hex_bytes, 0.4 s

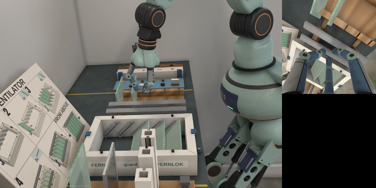R -33 447 978, -18 98 1, 98 18 -10, 20, tips 0 -18 147, 16 9 147, -16 9 147. Base. Camera 586, -4 43 90, 100 8 0

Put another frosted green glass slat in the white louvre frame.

C8C66F84D63180C80EDB4800800800800800800800800800800800800
